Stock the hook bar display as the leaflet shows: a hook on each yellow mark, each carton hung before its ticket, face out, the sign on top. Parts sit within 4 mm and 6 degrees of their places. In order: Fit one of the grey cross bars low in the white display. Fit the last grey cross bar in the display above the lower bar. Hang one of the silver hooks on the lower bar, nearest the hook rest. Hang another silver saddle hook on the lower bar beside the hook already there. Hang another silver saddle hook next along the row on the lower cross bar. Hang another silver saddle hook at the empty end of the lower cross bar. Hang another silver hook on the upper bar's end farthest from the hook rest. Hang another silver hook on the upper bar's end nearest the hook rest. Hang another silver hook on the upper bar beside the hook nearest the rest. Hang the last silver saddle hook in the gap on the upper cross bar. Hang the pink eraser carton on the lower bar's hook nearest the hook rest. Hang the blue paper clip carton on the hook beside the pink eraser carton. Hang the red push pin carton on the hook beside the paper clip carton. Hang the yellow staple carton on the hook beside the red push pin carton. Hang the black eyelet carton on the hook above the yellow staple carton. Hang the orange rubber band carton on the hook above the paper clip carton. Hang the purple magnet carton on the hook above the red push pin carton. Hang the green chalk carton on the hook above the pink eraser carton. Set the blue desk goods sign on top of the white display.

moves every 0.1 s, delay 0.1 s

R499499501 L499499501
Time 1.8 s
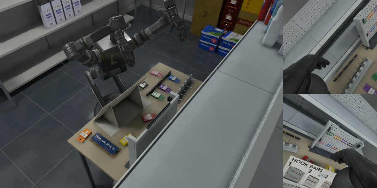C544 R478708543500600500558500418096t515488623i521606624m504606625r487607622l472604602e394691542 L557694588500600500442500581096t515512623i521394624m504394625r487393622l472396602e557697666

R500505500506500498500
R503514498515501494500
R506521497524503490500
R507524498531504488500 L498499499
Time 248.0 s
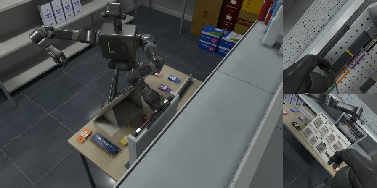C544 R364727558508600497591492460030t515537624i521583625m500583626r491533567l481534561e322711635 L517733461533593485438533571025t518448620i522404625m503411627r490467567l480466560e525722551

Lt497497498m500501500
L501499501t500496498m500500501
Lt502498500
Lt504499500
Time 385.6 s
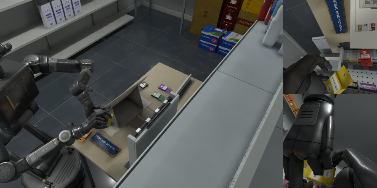C544 R454733441588541523528415544045t514517624i523577625m506577625r490543556l478541551e341748377 L450737450591510461529416546064t515493624i524414625m507414626r490460566l479461560e407729551

L512500494
L508499496
hold
hold
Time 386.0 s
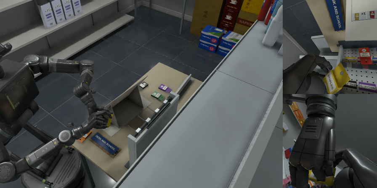C544 R454733441588541523528415544045t514517624i523577625m506577625r490543556l478541551e341748377 L455738448591510460529416546064t515493624i524414625m507414626r490460566l479461560e408729549

hold
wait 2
Lt500494500i500505500m500505500
hold
Li500505500m500505500
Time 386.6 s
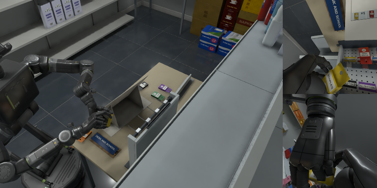C544 R454733441588541523528415544045t514517624i523577625m506577625r490543556l478541551e341748377 L455738448591509460529416546059t515490624i524417625m507417626r490460566l479461560e408729549

Lt500496500i500505500m500505500
Lt500496500i500505500m500505500
Lt500496500i500505500m500505500
Lt500501500i500505500m500506500
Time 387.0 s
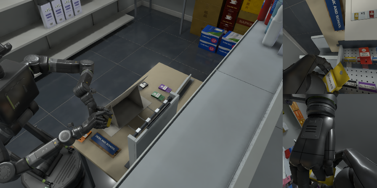C544 R454733441588541523528415544045t514517624i523577625m506577625r490543556l478541551e341748377 L455738448591510460529416546048t515486624i524423625m507423626r490460566l479461560e408729549

Lt500499500i500501500m500501500
Lt501494500i500502500m500502499r500500499l500500499
Lt501488498i500503499m500503498r500500497l500500497
Lt501487498i499505499m499505498l501500497
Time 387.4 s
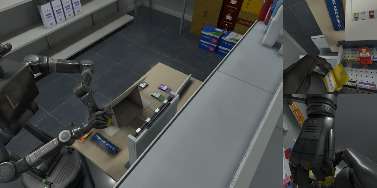C544 R454733441588541523528415544045t514517624i523577625m506577625r490543556l478541551e341748377 L455738448591510460529416546046t515486625i524424626m507424626r490460565l479461559e408729549

Lt501487498i499506499m499507498r500500497
Li499507499r500500497l501499498
Lm500507499l501500498
Lr500500497l500500498
Rt500509499i499495499m501496499 Lr500500497l500500498
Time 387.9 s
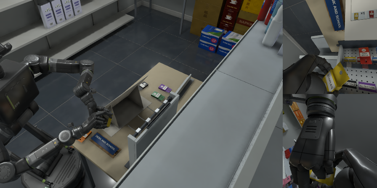C544 R454733441588541523528415544045t514517624i524577625m506577625r490543556l478541551e341748377 L455738448591510460529416546045t515484624i523424625m506425625r490460561l479460555e408729549

Rt500503500i500498500m500499500
Rt500499500i500501500m500501500 Lr500499498l500499498
Rt500499500i500502500
Rt500498500i500502500m500502500
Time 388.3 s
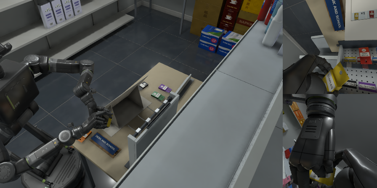C544 R454733441588541523528415544047t514515624i524577625m507578625r490543556l478541551e341748377 L455738448591510460529416546045t515484624i523424625m506425625r491459558l479460553e408729549

Rt500498500i500503500m500503500 Lr499499498l500499498
Rt500494500i500506500m500506500r500499501l500499501
Rt501493500i500507500m500506500r500499502l500499504
Rt501495500i500505500r500498506l500499503 Lr500498499
Rr500499504l501499506
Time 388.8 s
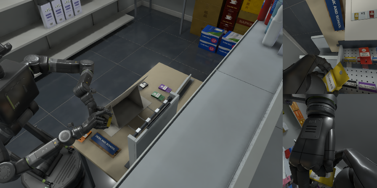C544 R454733440588541523528415544058t514510624i524584625m507584625r490542557l478541552e341748377 L455738448591510460529416546045t515484624i523424625m506425625r490458556l478458551e408729549

Rr500497504
Rr500498503l501499504
Rr500499503l500500502
Rl500500501 Lt500488498
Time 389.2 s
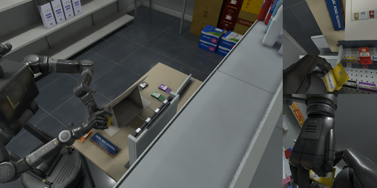C544 R454733441588541523528415544063t515508624i524586625m507585625r490539564l479539559e341748377 L455738448591510460529416546045t515484624i523424625m506425625r490457555l478458551e408729549

hold
Rr500501501
Rr500501501
Rr500501501
R493496499
R482491496r500500501
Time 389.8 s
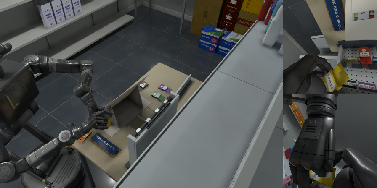C544 R454733441588541523528415544063t515508624i524586625m507586625r490540565l478539559e341748377 L455738448591510460529416546045t515484624i523424625m506425625r490457555l478458551e408729549

R472486491499499499500
R467484486499498498500
R465483479498495497500
R463483471498491496500
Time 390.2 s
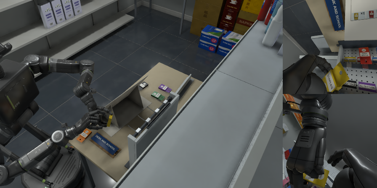C544 R445729437588540524527415545063t515508624i524586625m507586625r490540566l478539559e334745370 L455738448591509460529416546045t515484624i523424625m506425625r490457555l478458551e408729549

R460481464497488494500
R459482462496487493500
R458481461496487493500e457491481
R457482461496487494500e461492486
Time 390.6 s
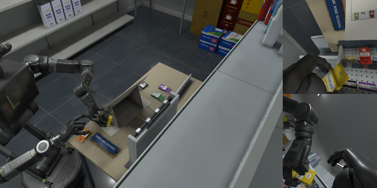C544 R430722425587535534514415551063t515508624i524586625m507586625r490540566l478539559e318740360 L455738448591510460529416546045t515484624i523424625m506425625r490457555l478458551e408729549

R457482462496487494500e462489488
R457482462496486495500e465485489
R456484463496486496500
R455486463495486498500
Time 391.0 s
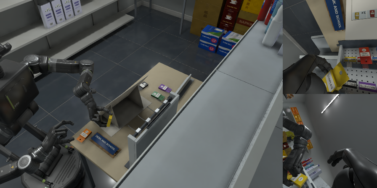C544 R413715410583530548498418557063t515508624i524586625m507586625r490540566l478539559e303735354 L455738448591509460529416546045t515484624i523424625m506425625r490457555l478458551e408729549

R454489464495487500500
R454492464496486503500
R455494464498486504500
R457492462499487503500
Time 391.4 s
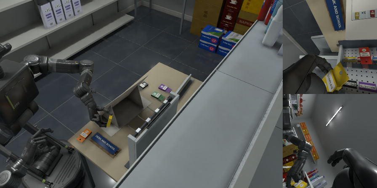C544 R394711396573533560487421560063t515508624i524586625m507586625r490540566l478539559e290728352 L455738448591510460529416546045t515484624i523424625m506425625r490457555l478458551e408729549

R462492463500488501500
R468492468500489500500
R479494478500492500500
R489495490
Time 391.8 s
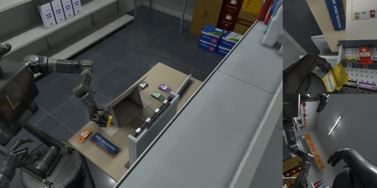C544 R379709382562535570479421558063t515508624i524586625m507586625r490540566l478539559e285724351 L454738448591510460529416546045t515484624i523424625m506425625r490457555l478458551e408729549

hold
L499499502
R500499501
R500500501
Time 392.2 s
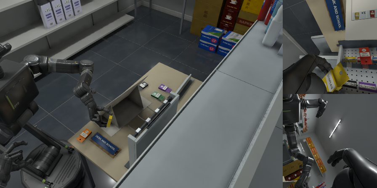C544 R376708379559535572477421557063t515508624i524586625m507586625r490540566l478539559e285723351 L455738448591510460529416546045t515484624i523424625m506425625r490457555l478458551e408729549

R500505501e501507500 L500505501e501505499
R500513501e502518500 L500514501t499488499e502514499
R501522501e502526500 L500524501500500501500e503523499
R501527501e501528500 L500528501e504528499
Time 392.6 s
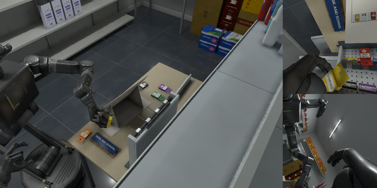C544 R376710379559535572477421557063t515508624i524586625m507586625r490540566l478539559e286726351 L455741448591510460529416546045t514484624i523424625m506425625r490457555l478458551e408732549

R500526501e500527499 L500525501e505528499
R499523502500500500500e500527499 L500523502e505527499
R499519502e500524499 L499518502e506524499
R498515502e500523498 L498515502t502488498e507523498
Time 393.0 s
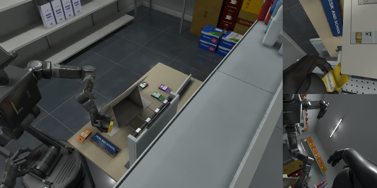C544 R377721379559535573477421557063t515508624i524586625m507586625r490540566l478539559e286737351 L455752448591511460530416546045t513485624i523425625m506425625r490457555l478458551e410743549

R498507502e500517499 L498506501500500499500e506515498
R498500502 L498499501
hold
hold
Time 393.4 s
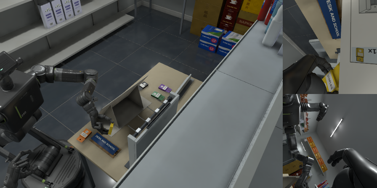C544 R376725379559535573477421557063t515508624i524586625m507586625r490540566l478539559e286744350 L455755448591510460529416546045t514485624i523425625m506425625r490457555l478458551e412749549

hold
hold
L493504501495503502500
L484508501490506504500
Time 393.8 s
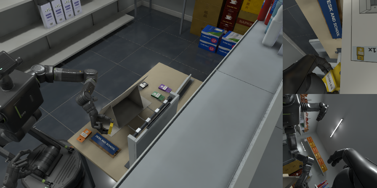C544 R376725379559535573477421557063t515508624i524586625m507586625r490540566l478539559e286744350 L454755448591510460529416546045t514485624i523425625m506425625r490457555l478458551e412749549

L478511503486508506500
L477511503485508507500
L476512502484508508500
L477511501483508508500
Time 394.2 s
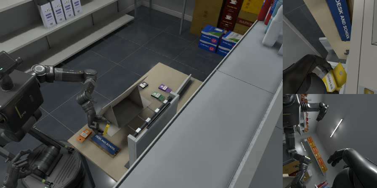C544 R376725379559535573477421557063t515508624i524586625m507586625r490540566l478539559e286744350 L447759448586509451539427555045t514485624i523425625m506425625r490457555l478458551e408755556

L480510502482507508500
L481509502482506509500
L483508502483506510500
L484507502483506510500
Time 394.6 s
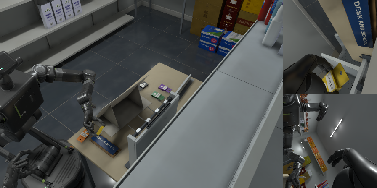C544 R376725379559535573477421557063t515508624i524586625m507586625r490540566l478539559e286744350 L439764448580506441553447566045t514485624i523425625m506425625r490457555l478458551e402764565

L486507502483505510500
L486506502483504511500
L488505502483503511500
L490504502483503511500
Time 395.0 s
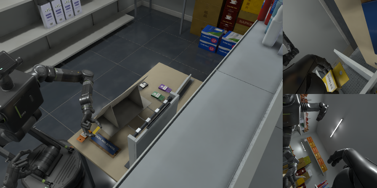C544 R376725379559535573477421557063t515508624i524586625m507586625r490540566l478539559e286744350 L432766448575503434564471572045t514485624i523425625m506425625r490457555l478458551e397769570

L491503501483502512500
L492503501484502513500
L492502501484502513500
L495501502484501512500
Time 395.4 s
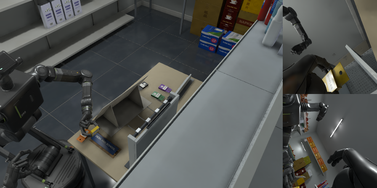C544 R376725379559535573477421557063t515508624i524586625m507586625r490540566l478539559e286744350 L429768448573500432568500573045t514485624i523425625m506425625r490457555l478458551e393772573

L496501502484501513500
L497501502485501514500
L497499502485501514500
L498499501485501514500
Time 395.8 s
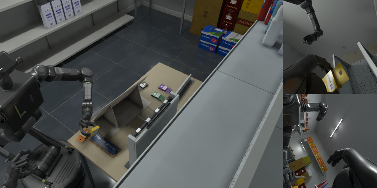C544 R376725379559535573477421557063t515508624i524586625m507586625r490540566l478539559e286744350 L427769448572499431567527569045t514485624i523425625m506425625r490457555l478458551e394768575

L499499501485501514500
L500499501485500514500e499508495
L500498502486500515500
L502498502486500515500
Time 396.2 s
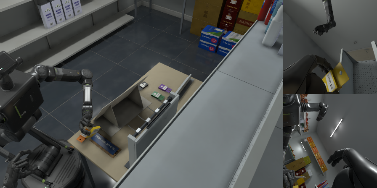C544 R376725379559535573477421557063t515508624i524586625m507586625r490540566l478539559e286744350 L427769448572499430559553560045t514485624i523425625m506425625r490457555l478458551e394771573

L503497501486500515500
L503497501486500515500
L504497501487500515500
L504498502487500515500
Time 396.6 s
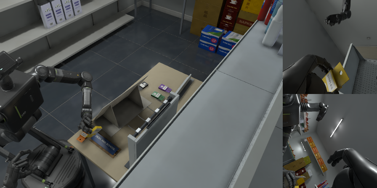C544 R376725379559535573477421557063t515508624i524586625m507586625r490540566l478539559e286744350 L428768448571501430546575548045t514485624i523425625m506425625r490457555l478458551e392775571

L505497502487500515500
L506496501486500516500
L507497501487500516500
L508497501487500516500e497509490
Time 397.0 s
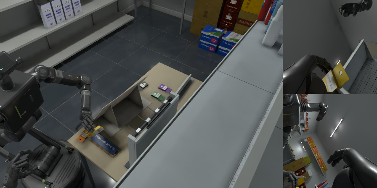C544 R376725379559535573477421557063t515508624i524586625m507586625r490540566l478539559e286744350 L430767448571504429528590533045t514485624i523425625m506425625r490457555l478458551e390780568

L508497501487500515500e497508491
L508497501487499515500e496509490
L509497501487499516500
L510497501487500516500
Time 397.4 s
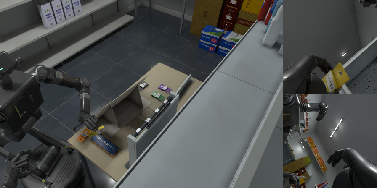C544 R376725379559535573477421557063t515508624i524586625m507586625r490540566l478539559e286744350 L433767448570506428507599516045t514485624i523425625m506425625r490457555l478458551e389784564

L511498501487500516500
L511498501487499515500
L511498500487499515500
L511498500487499516500
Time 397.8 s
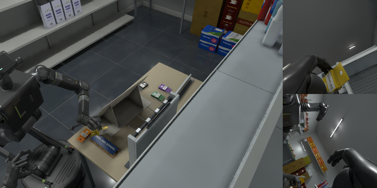C544 R376725379559535573477421557063t515508624i524586625m507586625r490540566l478539559e286744350 L437766448568509427485599498045t514485624i523425625m506425625r490457555l478458551e387788560

L513498500487499516500
L513499500486499516500
L514499500486499515500e499506485
L514499500486498515500
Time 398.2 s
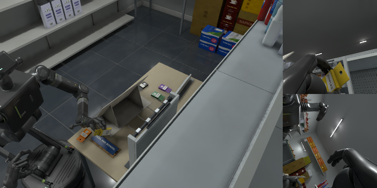C544 R376725379559535573477421557063t515508624i524586625m507586625r490540566l478539559e286744350 L442766447567510426464591480045t514485624i523425625m506425625r490457555l478458551e385791554

L514500499487498515500
L515501499487498516500
L516502499487497516500
L516502499487496515500
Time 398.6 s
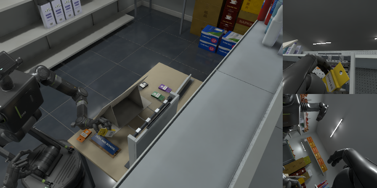C544 R376725379559535573477421557063t515508624i524586625m507586625r490540566l478539559e286744350 L448767446566511426447576463045t514485624i523425625m506425625r490457555l478458551e384794548

L516503498487496515500
L517504498487496515500
L518506497487495515500
L518507496488494515500
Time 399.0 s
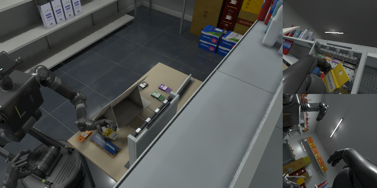C544 R376725379559535573477421557063t515508624i524586625m507586625r490540566l478539559e286744350 L455768445567512427435556448045t514485624i523425625m506425625r490457555l478458551e382796540

L518508496488493515500e500499472
L519509496489492516500
L520512495490491516500
L520515493491490516500
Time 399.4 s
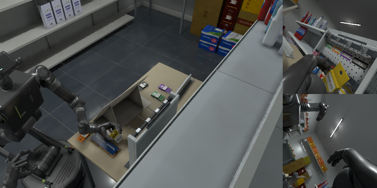C544 R376725379559535573477421557063t515508624i524586625m507586625r490540566l478539559e286744350 L463772443571515431431532435045t514485624i523425625m506425625r490457555l478458551e382796529

L520517492493489516500
L518517492495490515500
L511511496497494510500
L504504500
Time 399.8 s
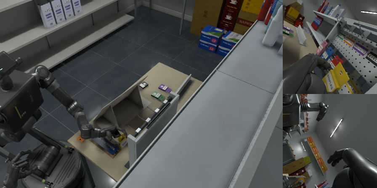C544 R376725379559535573477421557063t515508624i524586625m507586625r490540566l478539559e286744350 L471779440576524439436510424045t514485624i523425625m506425625r490457555l478458551e382793515

hold
hold
hold
hold
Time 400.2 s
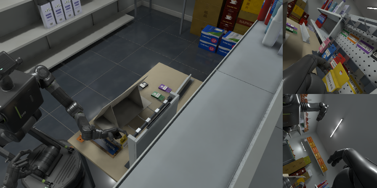C544 R376725379559535573477421557063t515508624i524586625m507586625r490540566l478539559e286744350 L472781440576526441437507422045t514485624i523425625m506425625r490457555l478458551e382793513

hold
L500498501
L500498502
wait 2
L504505498500497504500e507492494
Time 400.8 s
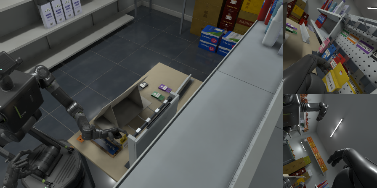C544 R376725379559535573477421557063t515508624i524586625m507586625r490540566l478539559e286744350 L473781440576526441437507422045t514485624i523425625m506425625r490457555l478458551e382793514

L509510496499495508500e512485489
L507508496499496506500e510487491
Le504495496
hold
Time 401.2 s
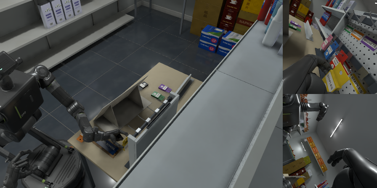C544 R376725379559535573477421557063t515508624i524586625m507586625r490540566l478539559e286744350 L475784439577531444441502419045t514485624i523425625m506425625r490457555l478458551e385789511

L500498502
hold
L502495500
L506488498e511488500
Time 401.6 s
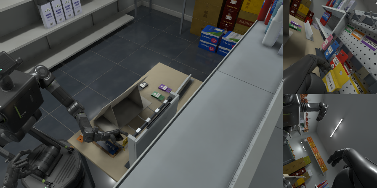C544 R376725379559535573477421557063t515508624i524586625m507586625r490540566l478539559e286744350 L475784439577531444441502419045t514485624i523425625m506425625r490457555l478458551e385789511

L510485496499501501500e516483500
L512488496e516483498
L510495495e510487496
L508499494t502487499e508488495
